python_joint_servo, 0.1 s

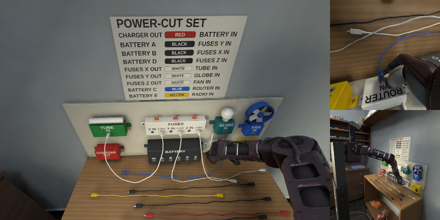R joints 75 42 -123 72 47 -38 -54, 564 -352 866, 60 -67 -43, -5 51 -86, 0, tips 15 30 104, 13 48 105, 6 38 53, -9 36 47, -19 35 43. Torso joints 782. Base. Head -8 38. Camera 134 -14 1517, 79 -11 -61, -14 -99 0
arm.servo_j([1.303, 0.738, -2.147, 1.258, 0.816, -0.665, -0.937])
arm.gripper.move(0.000)
arm.move_thumb(0.015, 0.030, 0.104)
arm.move_index(0.013, 0.048, 0.105)
arm.move_middle(0.006, 0.038, 0.053)
arm.move_ring(-0.009, 0.036, 0.047)
arm.move_little(-0.019, 0.035, 0.043)
torso.move(0.782)
base.move(0.000, 0.000, 0.000)
head.move(-0.136, 0.656)

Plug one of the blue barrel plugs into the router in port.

arm.servo_j([1.305, 0.723, -2.136, 1.210, 0.881, -0.654, -1.024])
arm.move_thumb(0.018, 0.061, 0.087)
arm.move_index(0.021, 0.016, 0.085)
arm.move_middle(0.005, 0.038, 0.053)
arm.move_little(-0.018, 0.035, 0.042)
